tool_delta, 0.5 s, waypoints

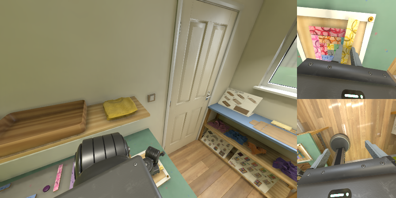R 495 393 -135, 1 100 0, 49 0 -87, 110. L 39 780 387, 4 100 6, 35 4 -94, 25. Base. Head 61 28. Camera 851, 0 47 88, 100 -1 0

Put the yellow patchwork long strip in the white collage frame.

R510500504500499500500 L507499503500499500494 B501500498 E499500
